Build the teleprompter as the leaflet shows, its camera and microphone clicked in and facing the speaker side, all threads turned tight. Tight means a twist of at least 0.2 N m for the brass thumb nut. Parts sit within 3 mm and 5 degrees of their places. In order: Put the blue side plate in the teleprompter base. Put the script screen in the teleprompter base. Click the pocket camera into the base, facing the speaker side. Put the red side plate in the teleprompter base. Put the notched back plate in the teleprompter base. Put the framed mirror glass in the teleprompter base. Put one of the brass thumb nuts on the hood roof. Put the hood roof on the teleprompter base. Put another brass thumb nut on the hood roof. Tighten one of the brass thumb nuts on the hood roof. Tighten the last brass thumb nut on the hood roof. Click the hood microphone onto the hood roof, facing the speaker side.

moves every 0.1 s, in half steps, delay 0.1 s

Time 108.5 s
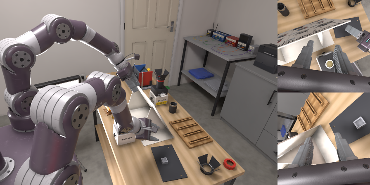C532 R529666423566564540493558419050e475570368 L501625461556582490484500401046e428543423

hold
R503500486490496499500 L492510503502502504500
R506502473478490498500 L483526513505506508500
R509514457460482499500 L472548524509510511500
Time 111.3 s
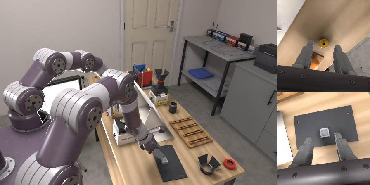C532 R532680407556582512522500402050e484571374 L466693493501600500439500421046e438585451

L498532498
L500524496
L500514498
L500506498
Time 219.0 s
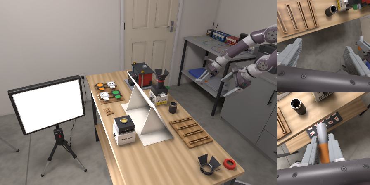C532 R612654550444583500499499600023e685560516 L618626473460582541510460591094e677532412

B546441519
B546441519
B545442519
B544443519
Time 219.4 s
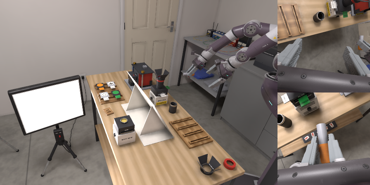C532 R595654573444583496493499600023e669560544 L604626496458582538505460591094e667531439

B542446518
B540448518
B538451516
B536454515
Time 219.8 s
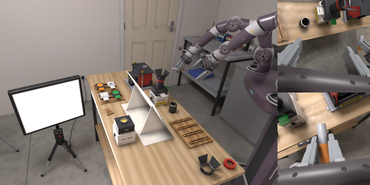C532 R577654594444583493487500599023e653560568 L591626518456582536500460592094e657531464

B533457514
B530461513
B527465512
B523470510
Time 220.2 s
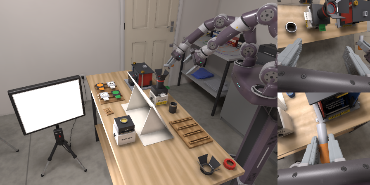C532 R561654611444583491483500599023e637560590 L579626536454582534495460591094e646531486

B520473509
B516478507
B512484506
B508489504
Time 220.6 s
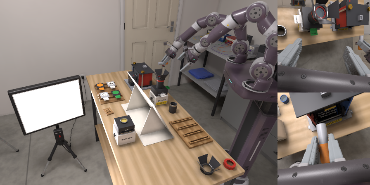C532 R554654619445583489481500598023e631560598 L573626544454582533493460591094e642531495

B505494502
hold
hold
hold
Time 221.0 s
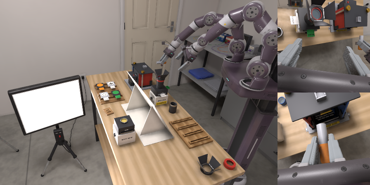C532 R551654621445583489480499598023e629560601 L571626546453582533493460591094e640531498

hold
hold
R488494497500498500500
R473488494500496500500
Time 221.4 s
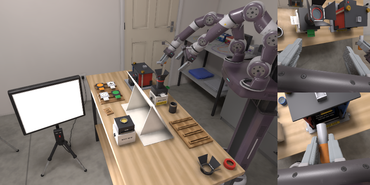C532 R551654621445583489480499598023e628560601 L571626546453582533493460591094e640531498

R451482490500492500500
R433476485500488500500
R421472484500488502500
R417470484498486502500
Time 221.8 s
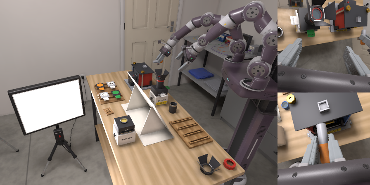C532 R539650619446583485473500596023e620563602 L571626546453582533493460591094e640531498

R423472486498486502500
R429474485500488502500
R447478488500492504500
R467484492
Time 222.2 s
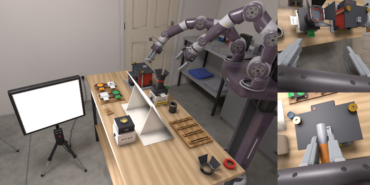C532 R524646617447583480465500594023e612569603 L570626546453582533493460591094e640531498

R486490495500498502500
hold
R502498498
hold
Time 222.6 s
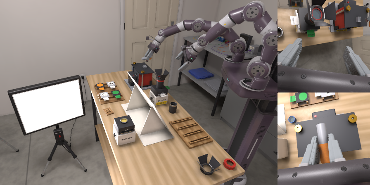C532 R519644616447582479463500593023e610572602 L571626546453582533493460591094e640531498

hold
R500502498
R496508496
R492516497500502500500
R490522497
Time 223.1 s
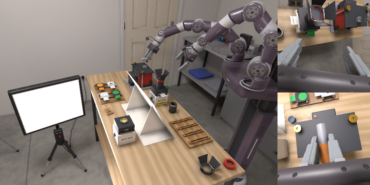C532 R519645616447582479463500593023e609573603 L571626546453582533493460591094e640531498

R490524495
R490524495
R494524496
R498520498
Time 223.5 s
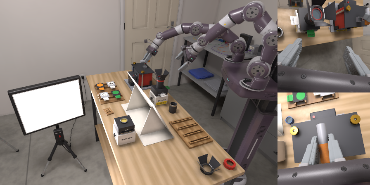C532 R516651615447582479464500593023e607579602 L570626546453582533493460591094e640531498

R502514498
R504512498
hold
R500506500
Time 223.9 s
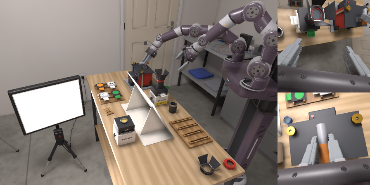C532 R516654615447582480464500593023e606582603 L571626546453582533493460591094e640531498

hold
hold
R500508498
R500516498
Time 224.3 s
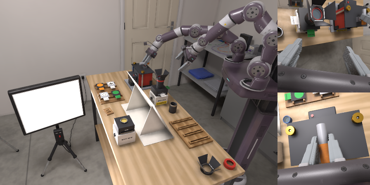C532 R516654615447582479464500593023e606582603 L571626546453582533493460591094e640531498

R498524496
R496530496
R496532496
R496534498500502498500
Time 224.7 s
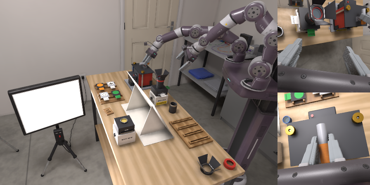C532 R516655615446582480464499593023e606584603 L572625546453582533493459591094e640531498

hold
hold
R496530498
R498524498
R498514498500500498500
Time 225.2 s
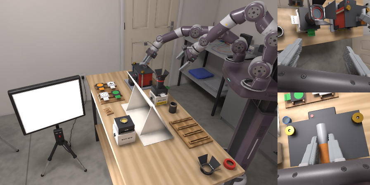C532 R516655615445581480464499593023e606583603 L572626546453582533493459591094e640532498

R500506498
R500500498
R500496498500500500500
R500494498
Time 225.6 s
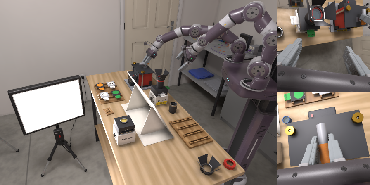C532 R516655615446582480464499593023e606582602 L570626546453582533493460591094e640532498

hold
hold
R500494498500500500522
hold
hold
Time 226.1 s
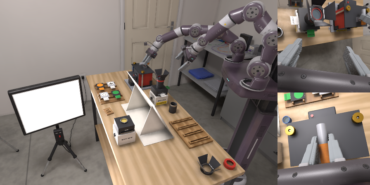C532 R515654615446582480464499593035e606581602 L571626546453582533493460591094e640531498

R504498498
R508492499 L508494495
R512484501 L515484489
R522468504 L529468482
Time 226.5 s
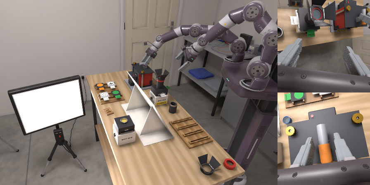C532 R516654615446582480464499593045e606581602 L571625546453582533493460591094e641531497

R534452506e510478501 L542452473e544468469
R550436502e520492499 L552442466e553460462
R562428493e532498494 L552440464e557462460
R569424487500500502540e539498489 L544448469e552472464
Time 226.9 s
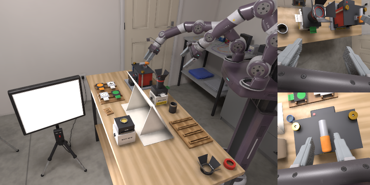C532 R522645616446582480464500593045e613575602 L578617541453582533493459591094e650525491

R571426483500500502540 L530464478
R561440482500502500540 L517480487
R543458485500500498513
R523476492
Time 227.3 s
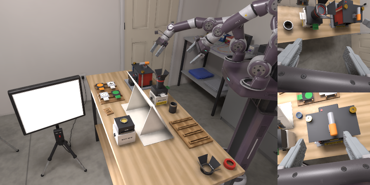C532 R535631613445581480465499594090e628568597 L585608536453582533493459591094e659521485

R510490497 L500500500
hold
R502496498500500500500
hold
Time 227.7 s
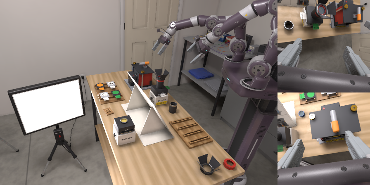C532 R538628613446581480464499593094e631565596 L585608536453582533493460591094e659521485

hold
hold
hold
hold
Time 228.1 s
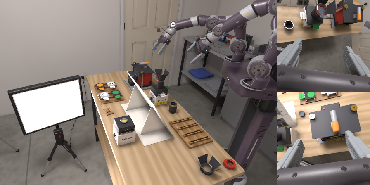C532 R538628612446581480464499593094e631565596 L585608536453582533493460591094e659521485

hold
hold
hold
R504498498
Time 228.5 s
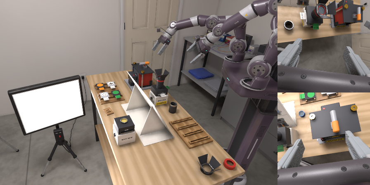C532 R538628612446581480464499593094e631565596 L585608536453582533493460591094e659521485

hold
hold
hold
hold
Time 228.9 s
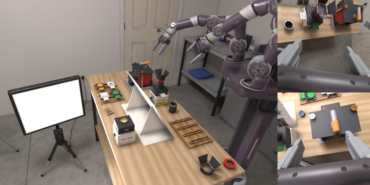C532 R538628612445581480464499593094e631565596 L585608536453582533493460591094e659521485

done
